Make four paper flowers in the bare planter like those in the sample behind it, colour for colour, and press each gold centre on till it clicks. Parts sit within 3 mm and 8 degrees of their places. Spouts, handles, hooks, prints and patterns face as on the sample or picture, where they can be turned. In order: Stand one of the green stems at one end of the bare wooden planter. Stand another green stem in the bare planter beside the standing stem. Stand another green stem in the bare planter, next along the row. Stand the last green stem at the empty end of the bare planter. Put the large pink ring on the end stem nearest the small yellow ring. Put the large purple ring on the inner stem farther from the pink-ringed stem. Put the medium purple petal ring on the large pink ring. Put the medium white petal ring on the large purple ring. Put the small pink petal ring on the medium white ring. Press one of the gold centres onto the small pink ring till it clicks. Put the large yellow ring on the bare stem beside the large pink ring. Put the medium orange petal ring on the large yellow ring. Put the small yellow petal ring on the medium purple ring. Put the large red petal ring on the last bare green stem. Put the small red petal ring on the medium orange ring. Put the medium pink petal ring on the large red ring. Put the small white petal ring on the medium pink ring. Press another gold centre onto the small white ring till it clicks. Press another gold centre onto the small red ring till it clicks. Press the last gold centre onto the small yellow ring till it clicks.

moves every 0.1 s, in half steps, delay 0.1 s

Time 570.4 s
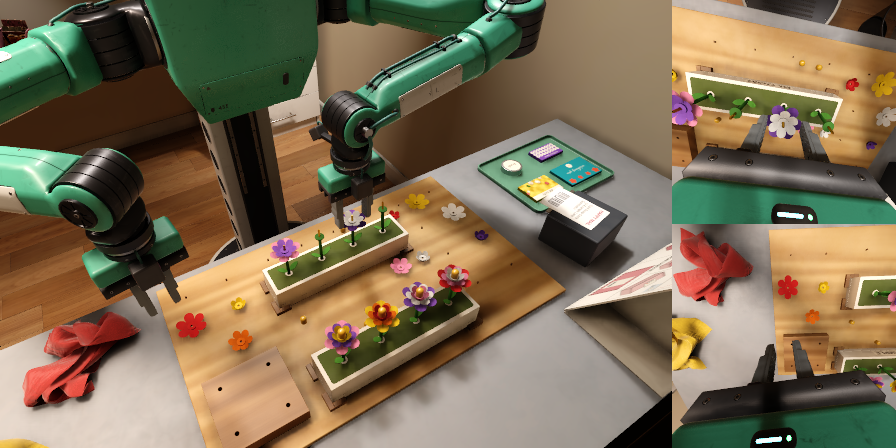C545 R434630339500600500579500561025e344574363 L505645396501600500587499549048e578577451

L541464488498504501500e517474523
Re505498498 L577484477500506500492
L598500469501508502500
L601512466500508500500
L597528468500508500500
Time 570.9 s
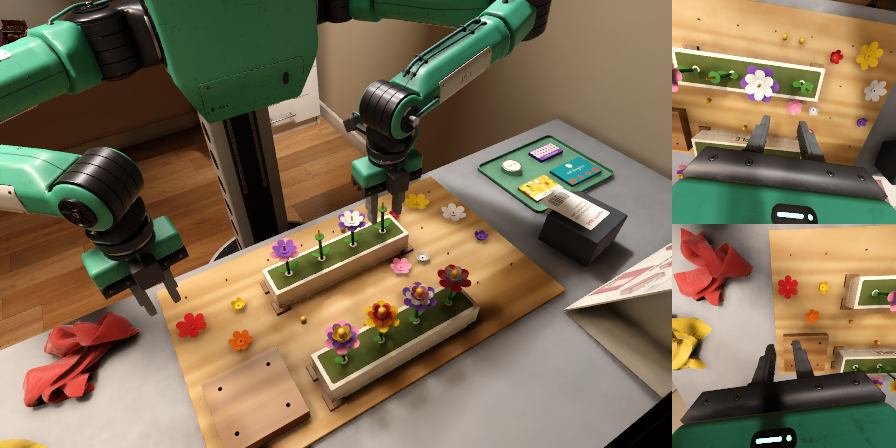C545 R434630339500600500579500561025e344573363 L523640390500600500590500545040e583573458

L591534468499508498500
L588546472499508498500
L580556473498508501500
L564564480498508501500
L543564488499506498500e495530494
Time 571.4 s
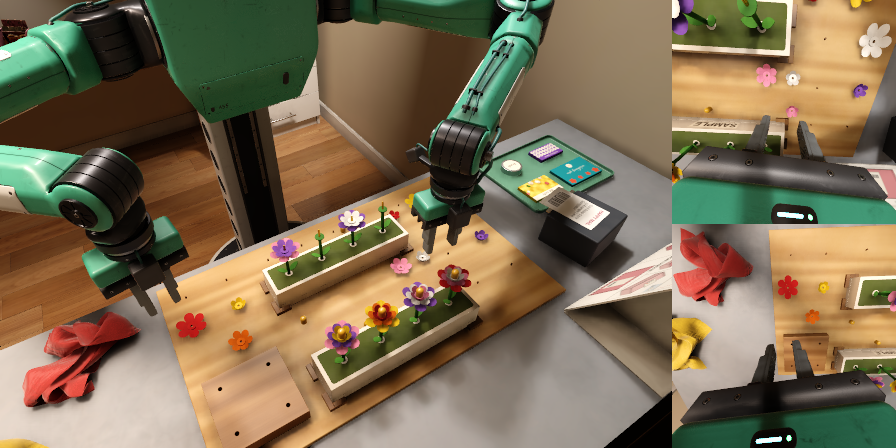C545 R434630339500600500579500561025e344573363 L547653381499600500593501538040e586580464

L520552496499504498500e495518494
L504534500e495516494
L501520502
L501510502
hold
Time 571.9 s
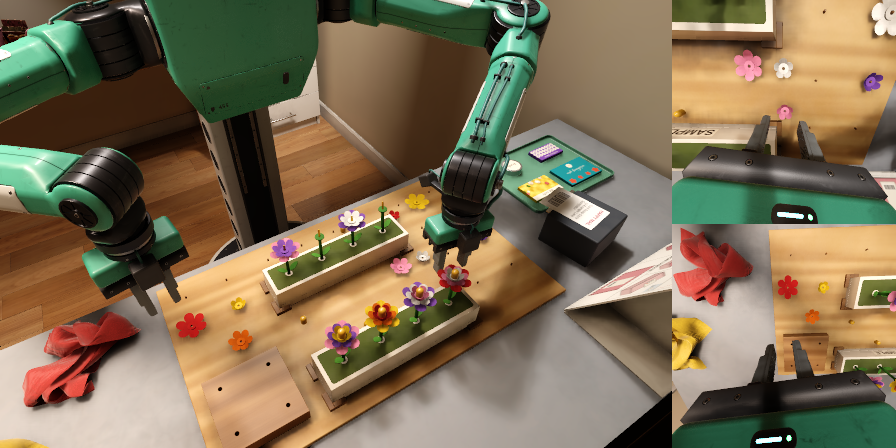C545 R434630339500600500579500561025e344573363 L551664380500600500594500535040e586586463

hold
hold
hold
L499518503500502500500
L500538504500504500500
L500542504
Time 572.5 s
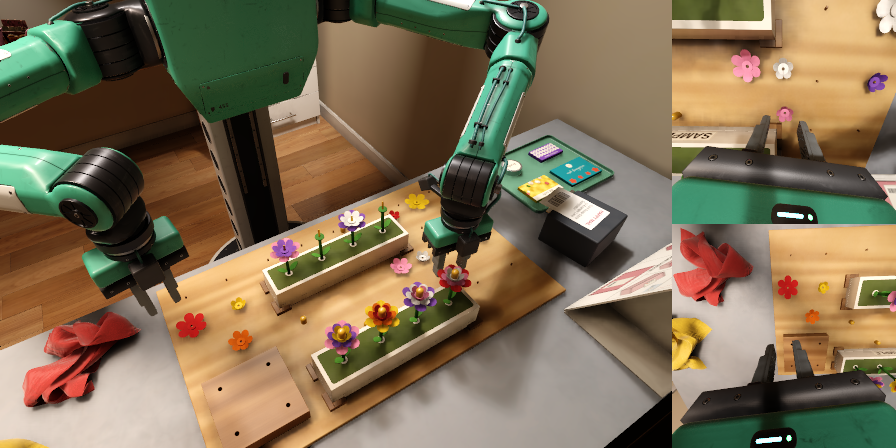C545 R434630339500600500579500561025e344573363 L551667380500600500594500534040e586587463

L499532503
L499522503
L501510502
L501504502
hold
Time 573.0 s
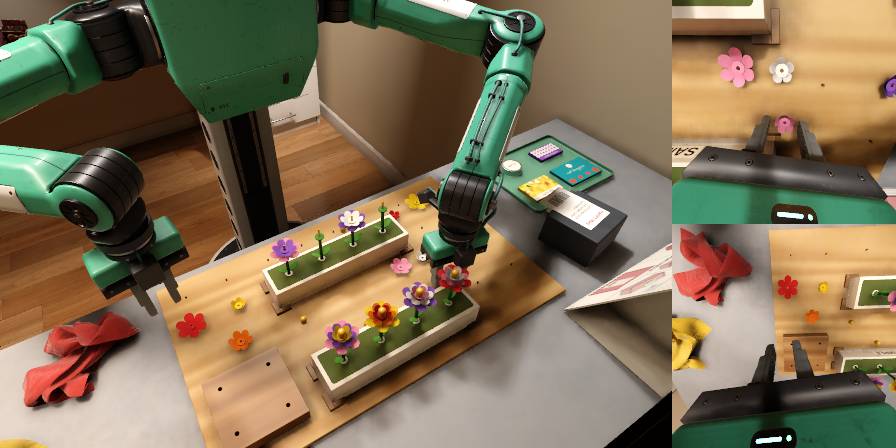C545 R434630339500600500579500561025e344573363 L551674380500600500594500534040e585591462

hold
L499498503500502500497
L499498503500502500496
L499498503500500500497
hold
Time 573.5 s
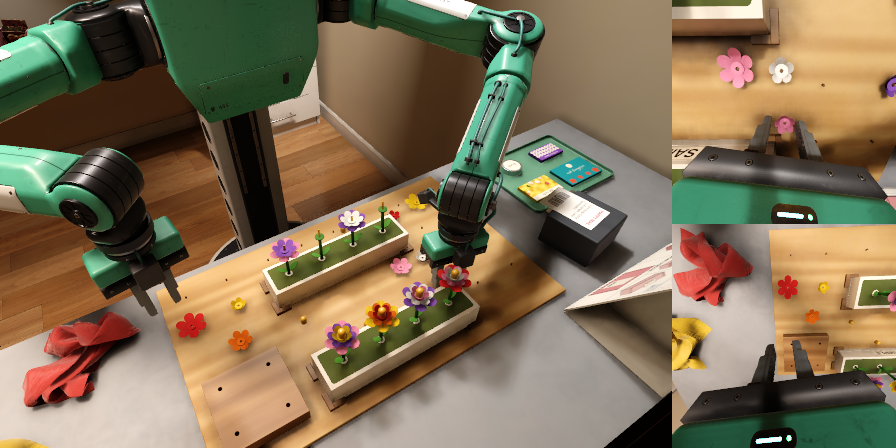C545 R434630339500600500579500561025e344573363 L551674381500600500594500533034e585592462

L501498502498500501497
hold
L499498503500500500497
hold
L501498502500500500497
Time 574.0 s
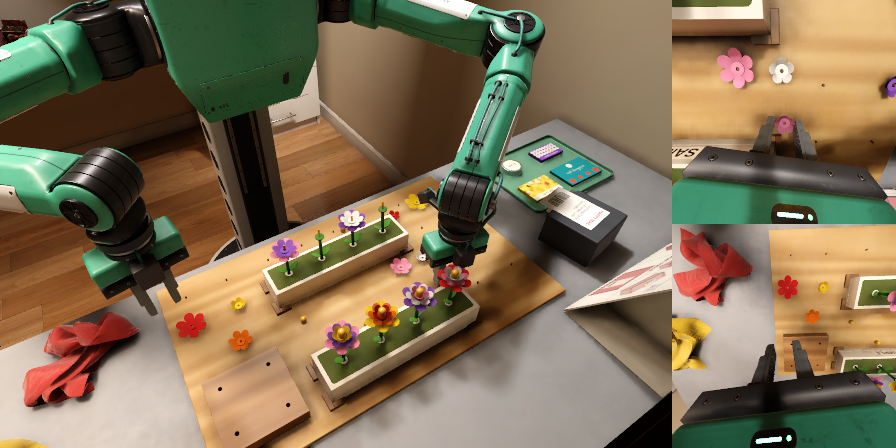C545 R434630339500600500579500561025e344573363 L551674381500600500594500533028e585592463

L501498502
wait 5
L499498503
hold
hold
L499480503
L496458502e501478497
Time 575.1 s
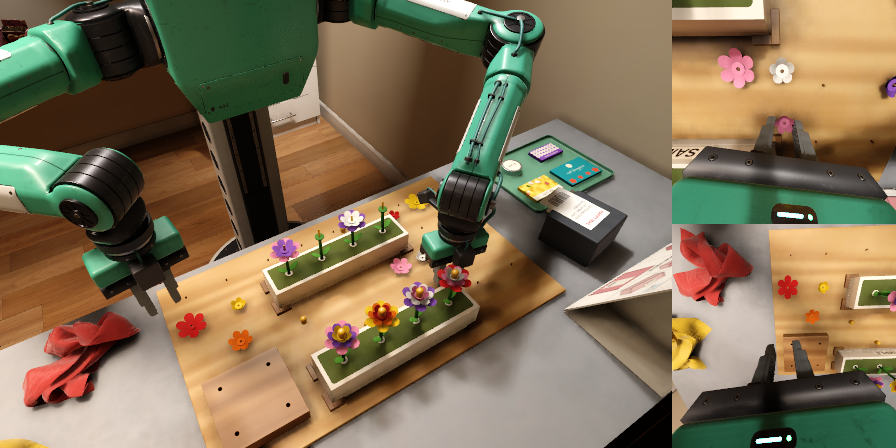C545 R434630339500600500579500561025e344573363 L551674381500600500594500533026e585592463

L489434505500502500500e504464498
L476416511500506500500e504460498
L460412518500506500500e504460500
Re507500497 L446416522500506500500
L437426526500506500500e495468489
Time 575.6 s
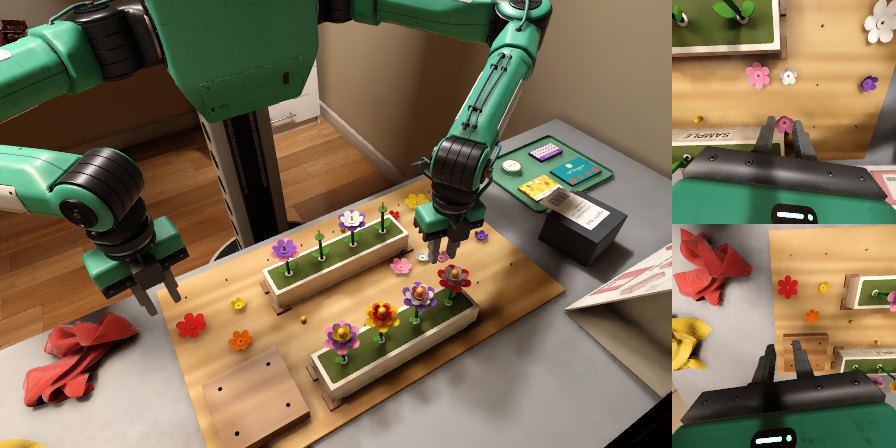C545 R434630339500600500579500561025e344574363 L545656382500600500595500530026e586582463

L429432527500506500500
L421448533502506499500
L417450530500506500500
L412456533501506502500
L413466535501506502500e473480464
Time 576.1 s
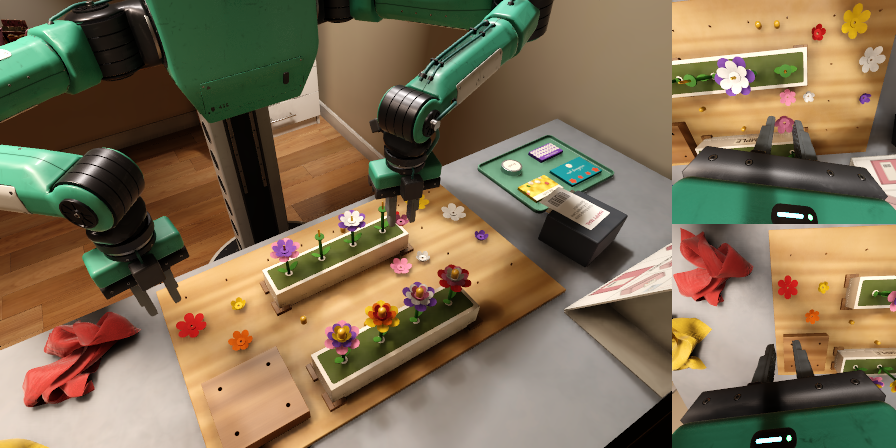C545 R434630339500600500579500561025e344573363 L525639389501600500597499524026e584574460

L420480531
L433494526500504500500
L459508516
L484518509501502502500
L498516505
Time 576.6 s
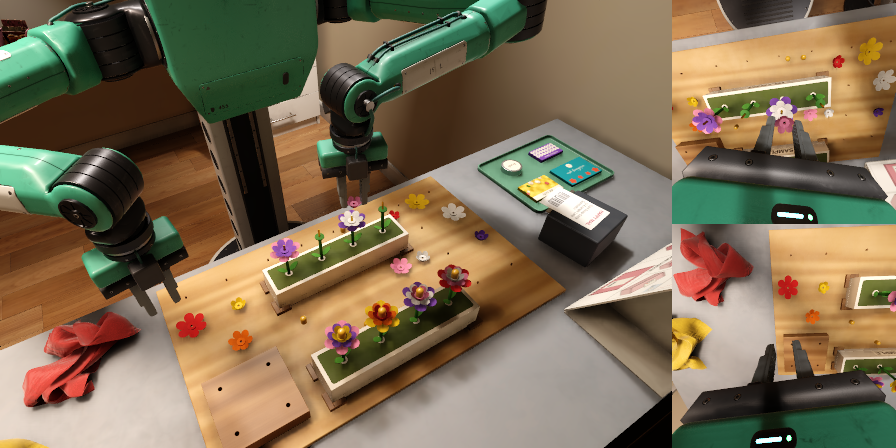C545 R434630339500600500579500561025e344573363 L505635396501600500598499520026e578571452

L502510504
hold
hold
hold
hold
hold
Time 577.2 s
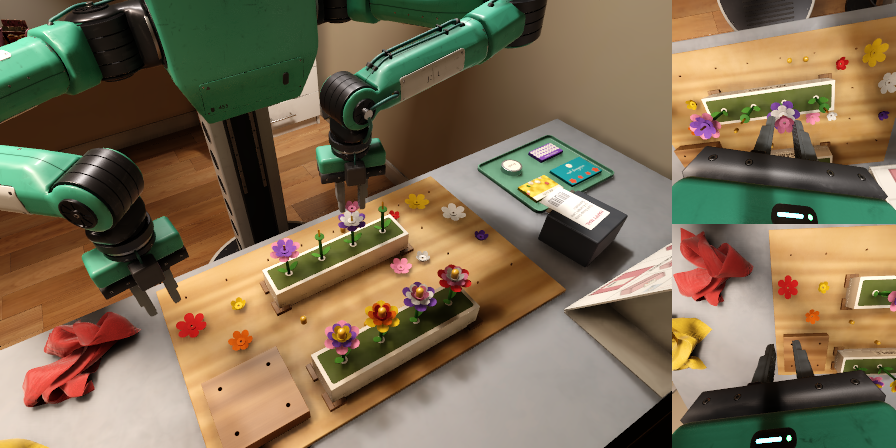C545 R434630339500600500579500561025e344573363 L505638396500600500598500520026e578573451

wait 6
L497506499
L497512497
L499514498
L501516502
L502516504
L502514504
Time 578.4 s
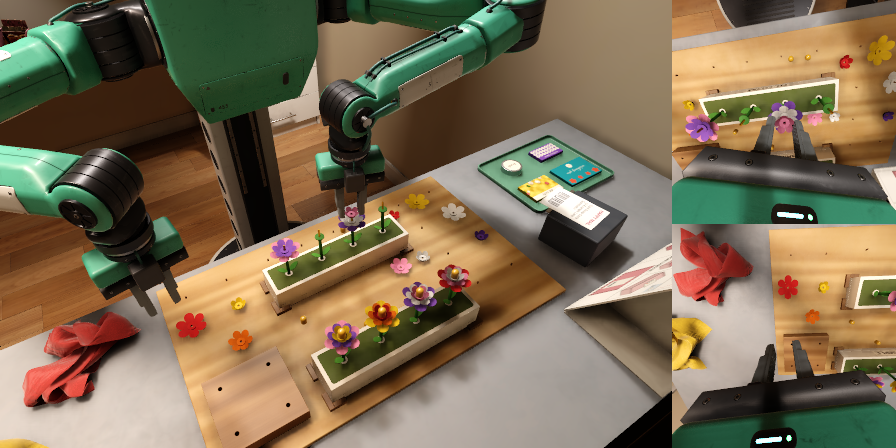C545 R434630338500600500579500561025e344573363 L504641395500600500598500520026e578575451

L502510504
L502508504
hold
hold
hold
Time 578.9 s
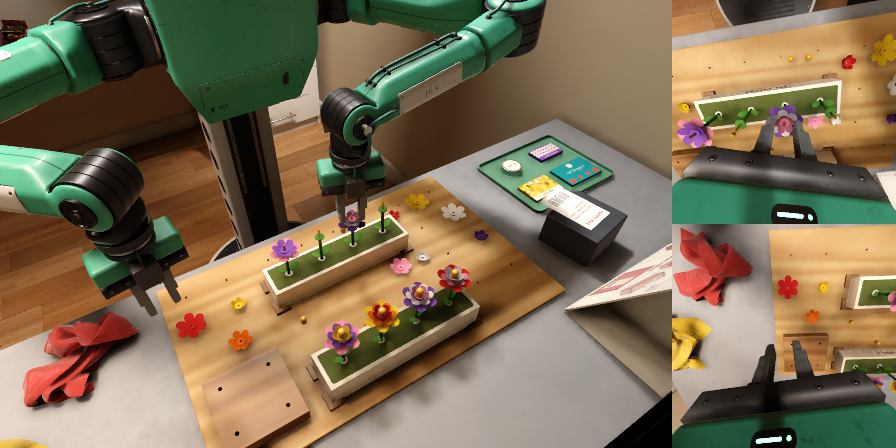C545 R434630339500600500579500561025e344573363 L504644395500600500598500520026e578577451

L501498502500500500510
hold
hold
hold
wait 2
L502480504
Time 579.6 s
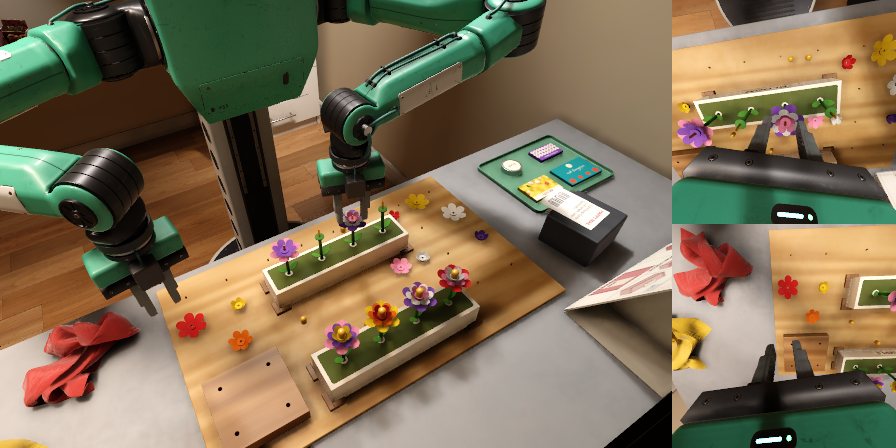C545 R434630339500600500579500561025e344573363 L505644395500600500598500520036e578577451

L501462497
L504466465495494498500e491478489
L507484433490486498487e478486475
L509504413488482497500
L511520407485482496500
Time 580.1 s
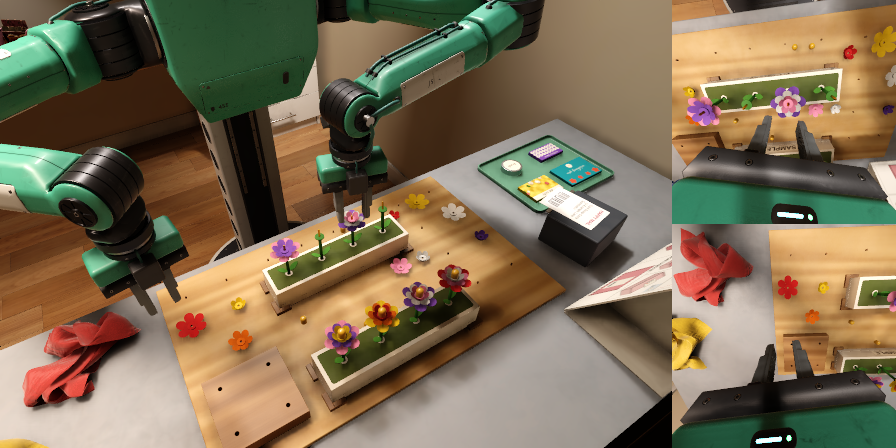C545 R434630339500600500579500561025e344573363 L505638388501600497597500525035e576573448

L512532409485484496500
L510540414485484496500
L510552423487482495500e463526466
L509560432487482495500
L507562453487486495500
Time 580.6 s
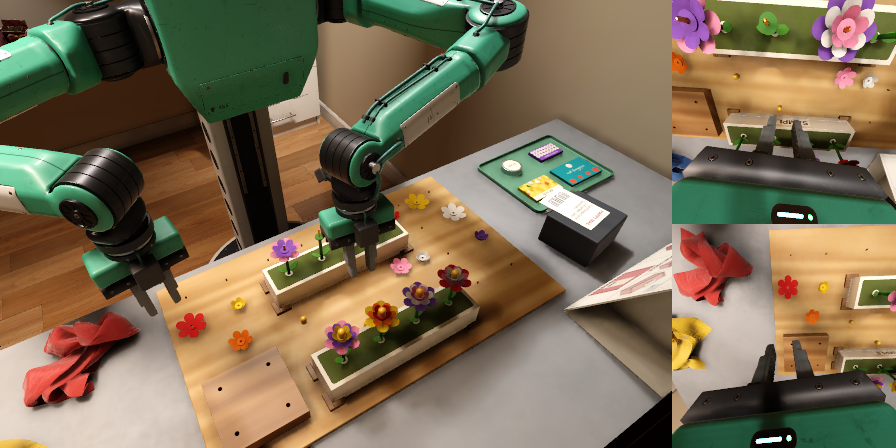C545 R434630339500600500579500561025e344573363 L509648363507599486591500541023e566578439

L504558474489488496500
L502544490494492496500
L502528499
L502516504
L502508504498500501500
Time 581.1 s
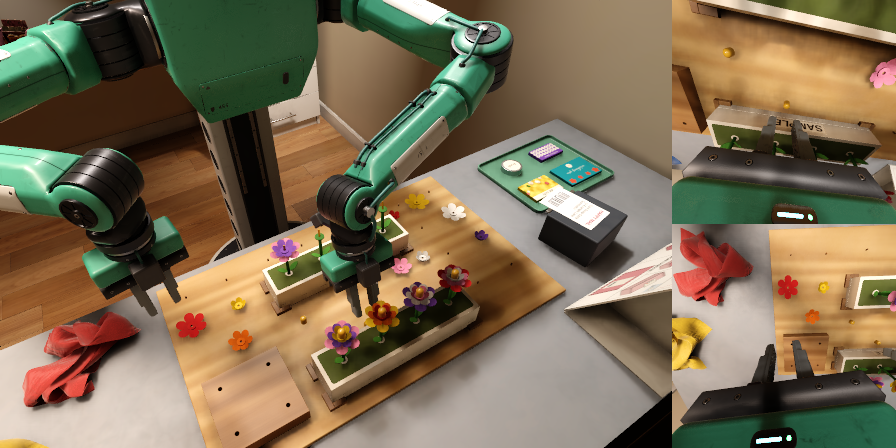C545 R434630339500600500579500561025e344573363 L510662355512597480587499549023e562586435

hold
hold
hold
L502518504
L503538503
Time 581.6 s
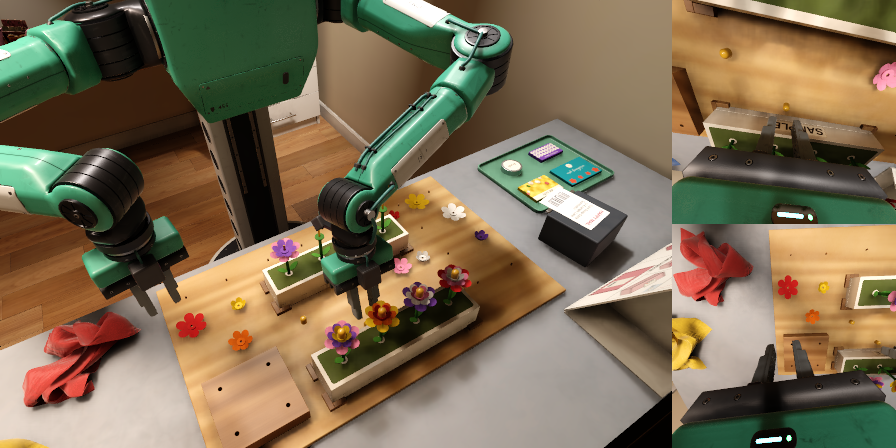C545 R434630339500600500579500561025e344573363 L510663355512597479587500549023e562587435

L503542503e492522497
L503532503e491516495
L501522502e495510498
L499512503e495510498
hold
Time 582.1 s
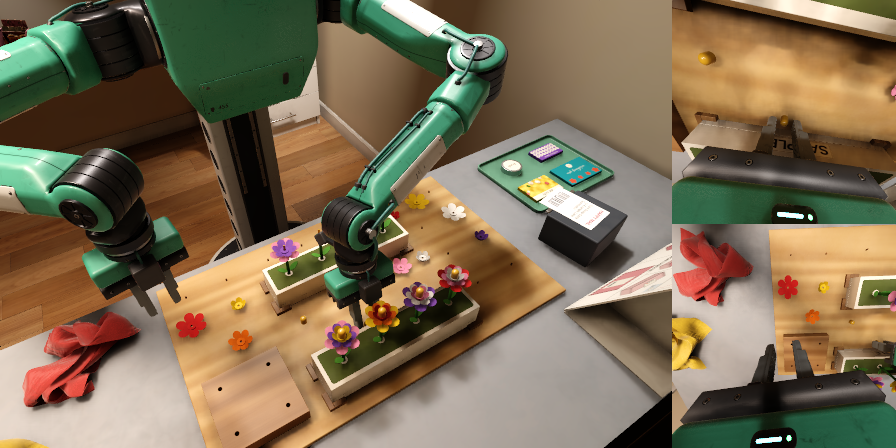C545 R434630339500600500579500561025e344573363 L511673355512597479587500549023e561591435

hold
hold
L502498504500500500477
hold
hold
L499498503
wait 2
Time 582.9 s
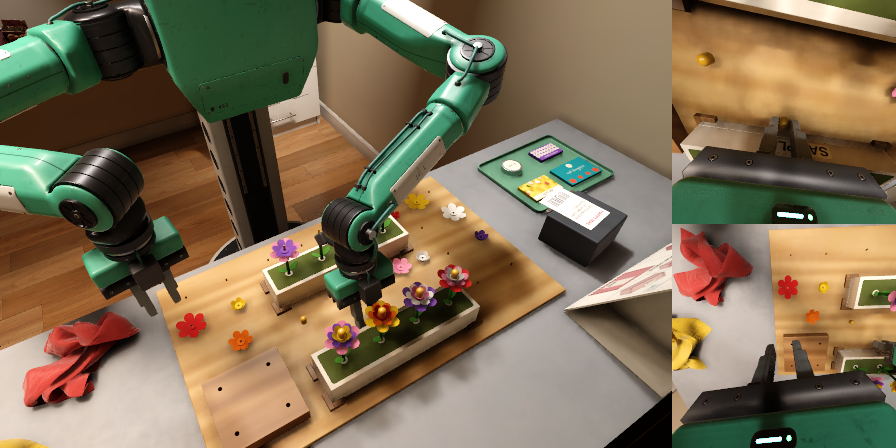C545 R434630339500600500579500561025e344573363 L511673355512597479587500549011e561592435

hold
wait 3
L501478502
L501454506
L501428517
L500412529e520452511
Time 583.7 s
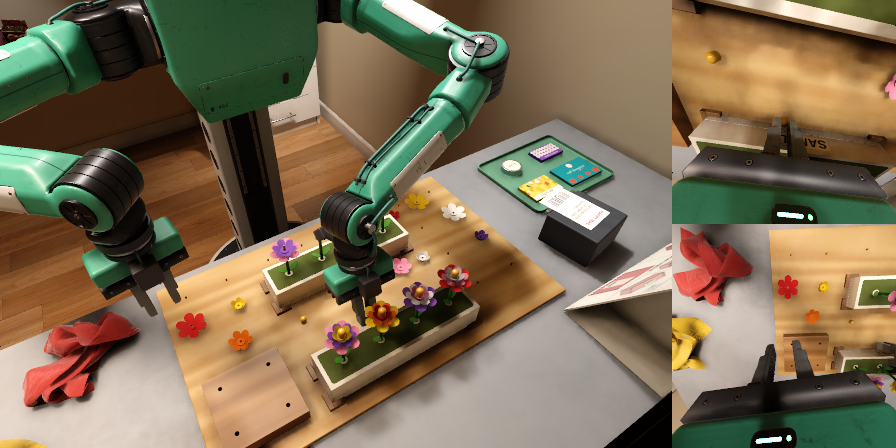C545 R434630338500600500579500561025e344573363 L510669356512597479587500549010e561589435

L496406545e524442515
L493412562
L491422574
L493430582
L491440592
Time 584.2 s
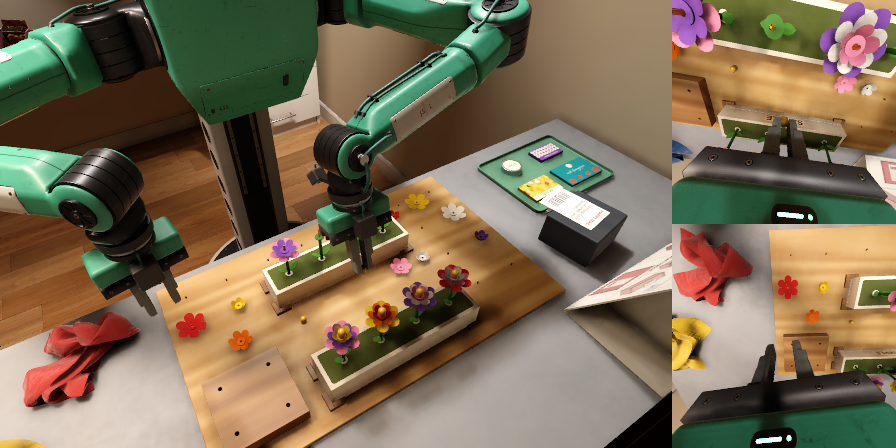C545 R434630339500600500579500561025e344574363 L509645369512597479587500549010e570576442

L490448594e532466536
L491464592e525470532
L493480582
L496502554
L498516525
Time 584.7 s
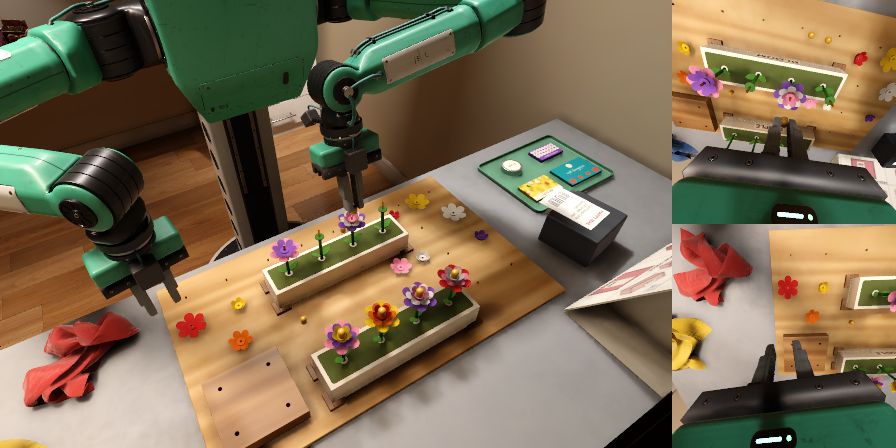C545 R434630339500600500579500561025e344573363 L506633393512597479587500549010e578568452

L498518510
L500510504
L500504504
hold
hold
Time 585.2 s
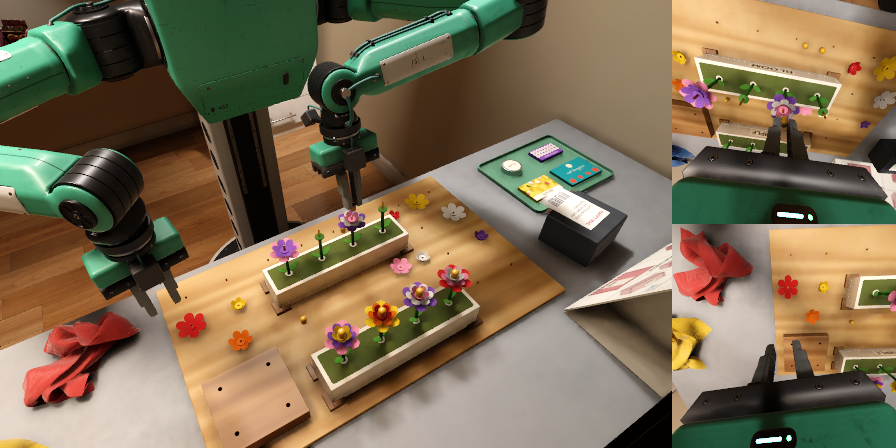C545 R434630338500600500579500561025e344573363 L505637396512597479587500549010e578569452

hold
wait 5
L498506501
L497512499
L497516499
L498516501
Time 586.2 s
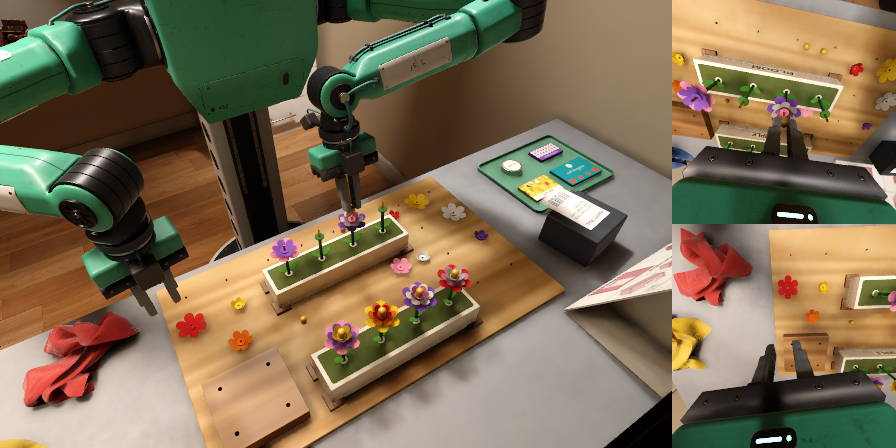C545 R434630339500600500579500561025e344573363 L505639395512597479587500549010e578570452

L502516504
L505514506
L504514505
L502516504
L501520502
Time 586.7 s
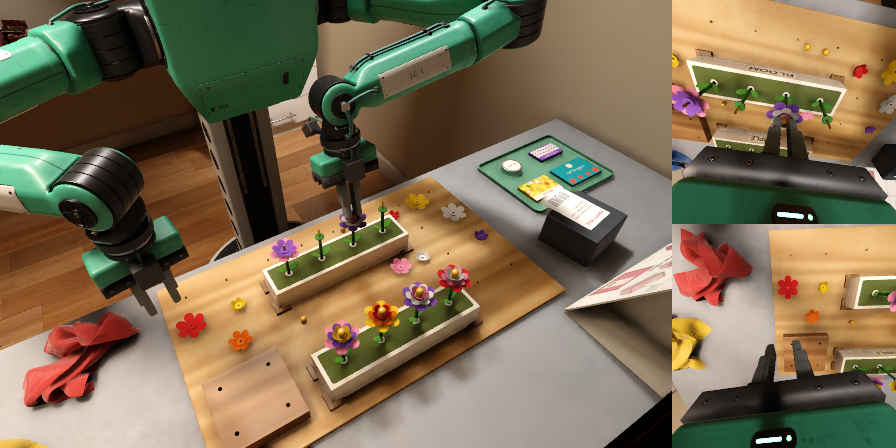C545 R434630339500600500579500561025e344573363 L505642395512597479587500549010e578573451

L501528502
L503530503
L504530505
L504532505
hold
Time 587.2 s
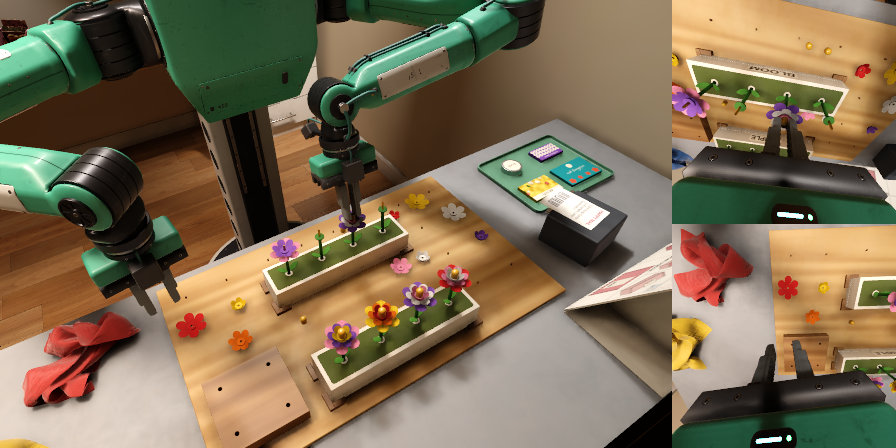C545 R434630339500600500579500561025e344573363 L505643395512597477587500549010e578574451

hold
L504522505
L505514506
L502504505
L501496506e499490498
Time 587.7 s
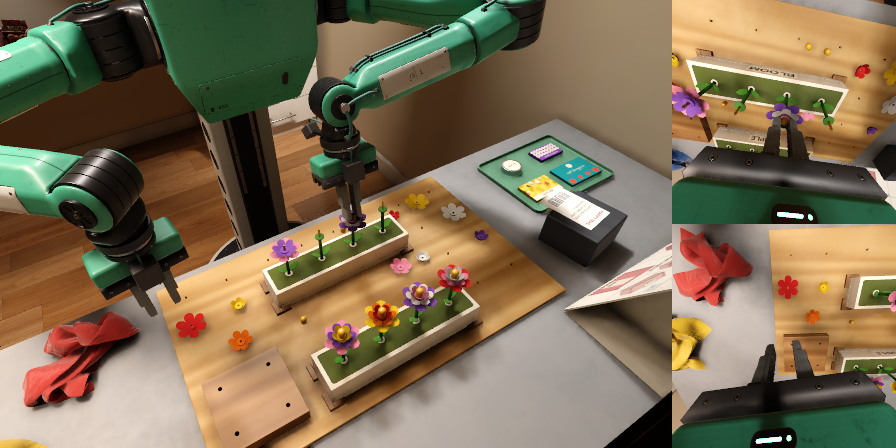C545 R434630338500600500579500561025e344573363 L505643395512597478587501549011e578574452

L501490506
L500488504
L500492504
hold
hold
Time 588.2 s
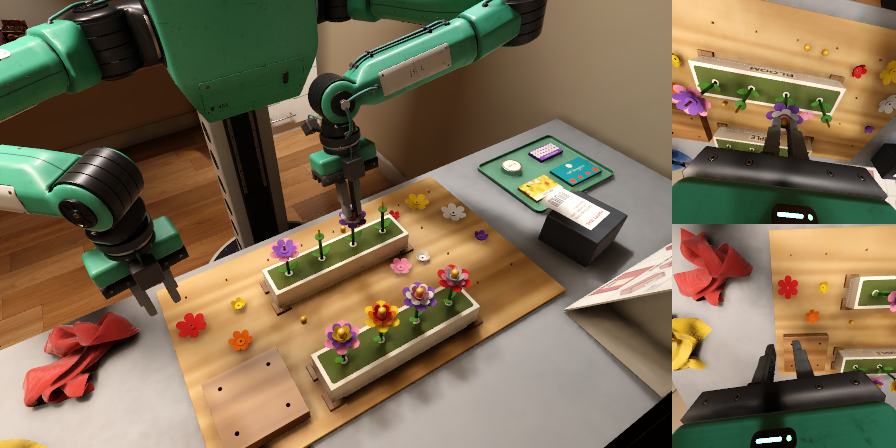C545 R434630339500600500579500561025e344573363 L505641396512597479587500549011e578572451

L501500502497500497509
L501504502
L502504504497500497500
L502502504497500499509
L502502504
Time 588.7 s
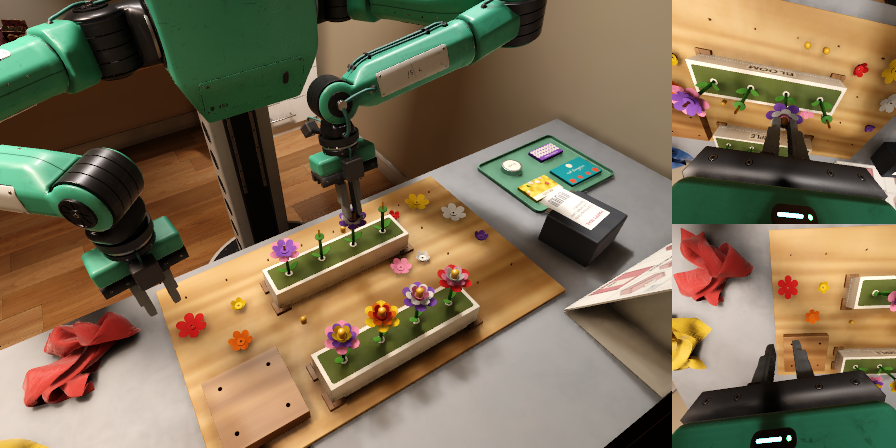C545 R434630339500600500579500561025e344573363 L505642396514596477587500549011e578572451

hold
hold
hold
L499498503500500500510
L499498503500500500508
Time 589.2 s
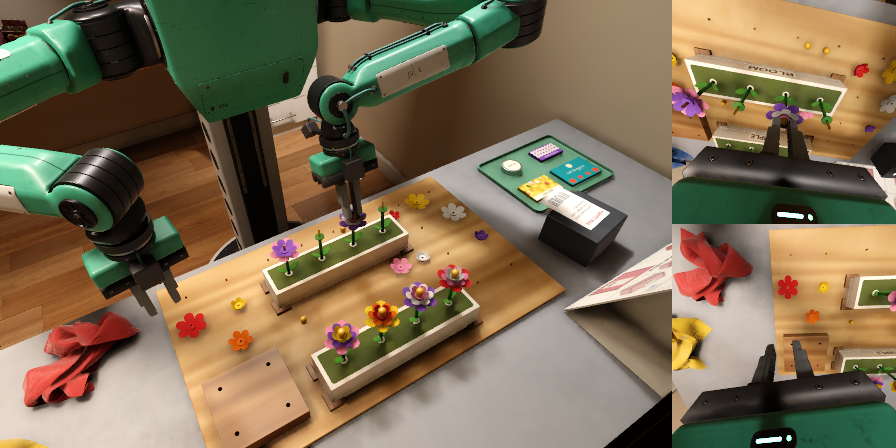C545 R434630339500600500579500561025e344573363 L505642396513596477587500549020e578573451

hold
hold
hold
hold
L502478504503500501500
L507458510506498504500
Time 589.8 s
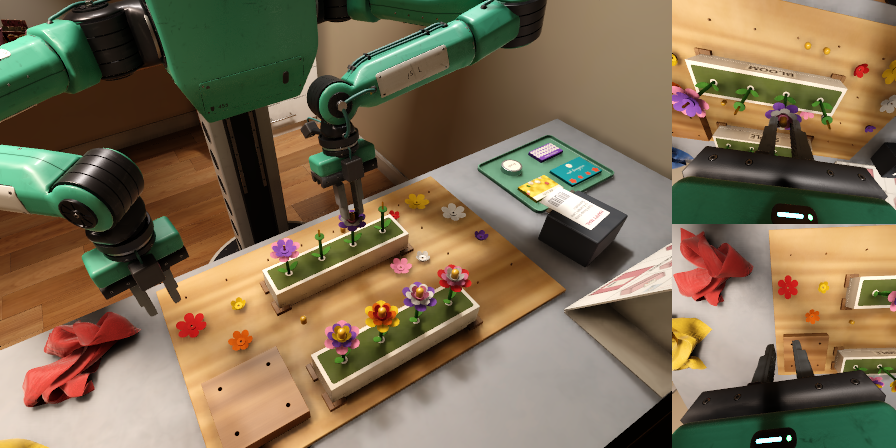C545 R434630339500600500579500561025e344573363 L505642396513596477587500549019e578573451

L531464534506492504500
L556480562509486505540
L572498577510482507540e554498587
L574512578509480505540
L570522578509480505527
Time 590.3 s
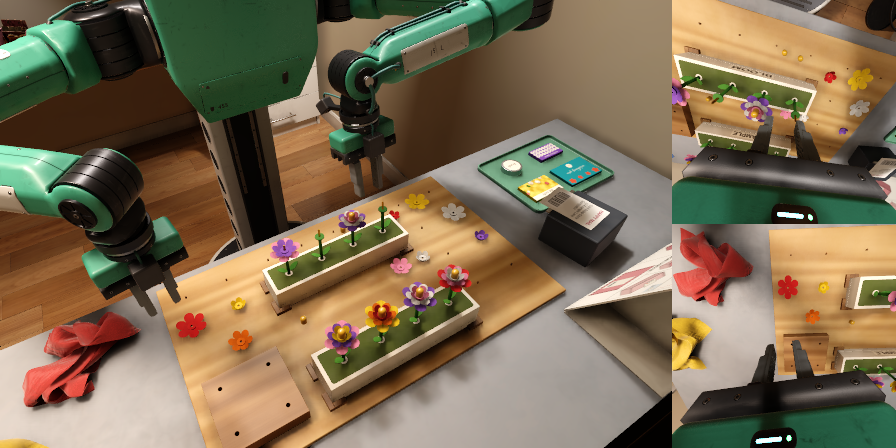C545 R434630339500600500579500561025e344573363 L515636407511598485582500557042e587569465

L569528576510480507500
L568534575508482508500
L566540574508482508500e526520602
L561552569508482508500
L554560561508482508500
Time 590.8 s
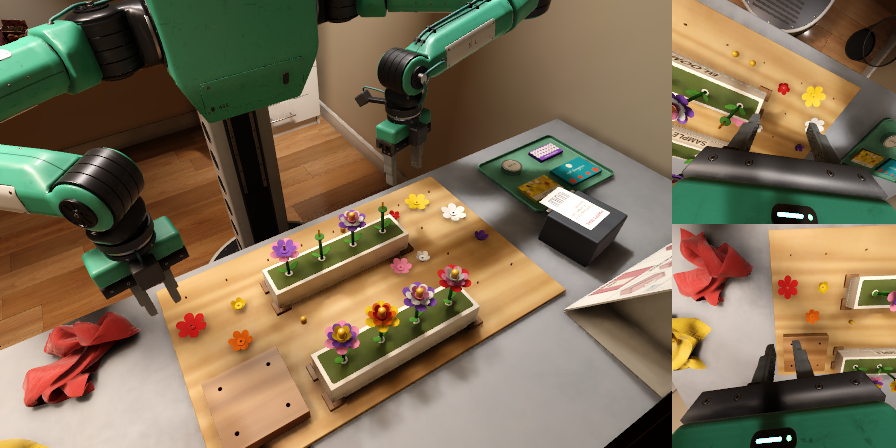C545 R434630339500600500579500561025e344573363 L534645428506600494570500571069e598575494

L540566546507482506500
L526566530506484504500
L512552517503490503500
L503534507501496502500
L499518503
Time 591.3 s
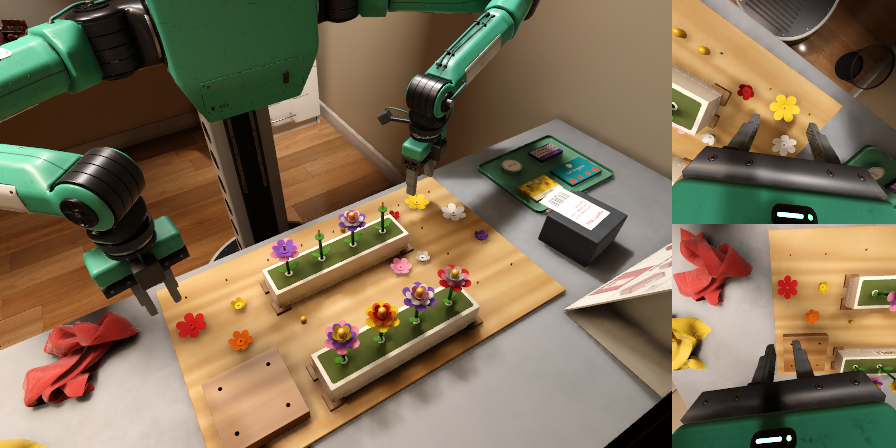C545 R434630339500600500579500561025e344573363 L544662439501600500559500581069e599583509

L498508501
L498502501500500500500
L498500501
hold
hold
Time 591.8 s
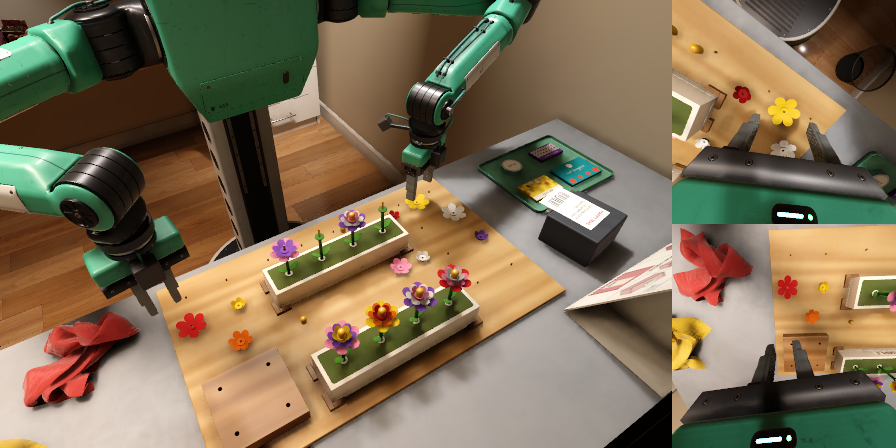C545 R434630339500600500579500561025e344573363 L544665439500600500559500581069e599584509

L499512503
L499526503e500504491
L499534503
L498534501
L496528502
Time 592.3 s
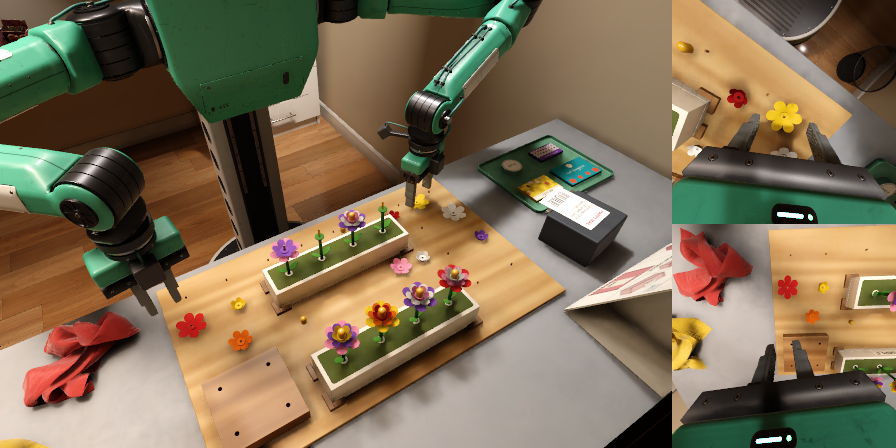C545 R434630339500600500579500561025e344573363 L544671439500600500559500581069e599586508

L497520503
L499510503
L499506503
hold
hold
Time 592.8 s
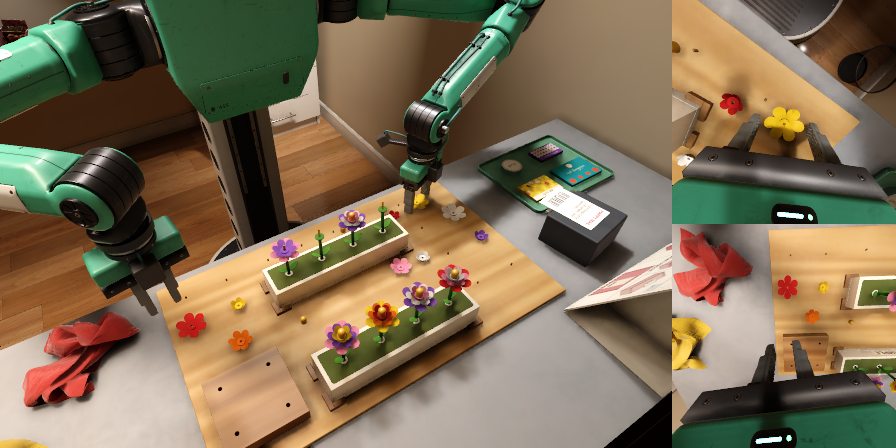C545 R434630339500600500579500561025e344573363 L544676439500600500559500581069e599588507

L500498500500500500497
L500498500500500500496
hold
L499498503500500500497
hold
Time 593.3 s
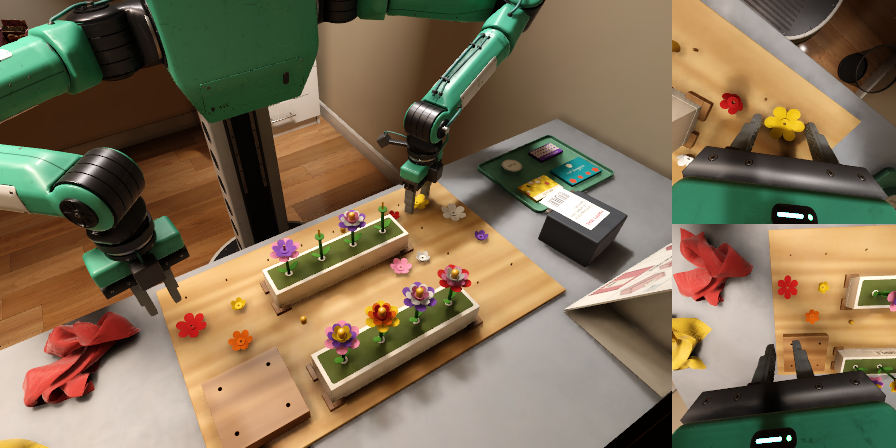C545 R434630339500600500579500561025e344573363 L544675439500600500559500581062e599588506

L499498503500500500497
hold
L501500502500500500497
hold
L498498501500500500497
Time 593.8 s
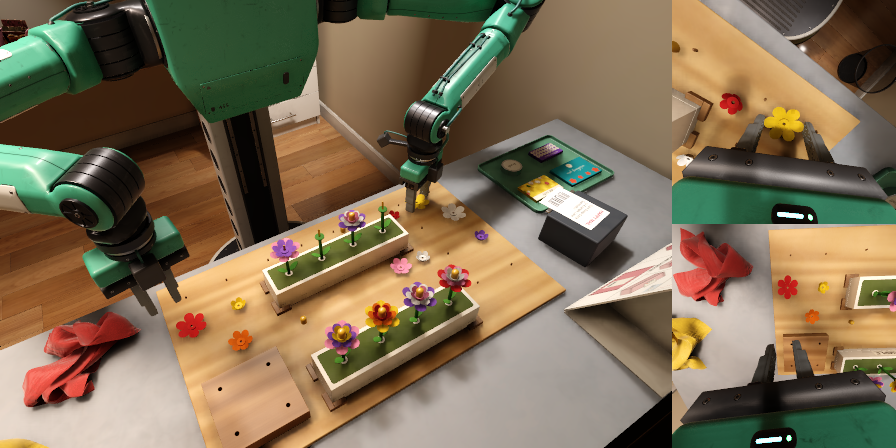C545 R434630339500600500579500561025e344573363 L544675439500600500559500581056e599588507

L498498501
hold
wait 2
L499482503500498500500
L498460501500496500500
L493436494500492500500
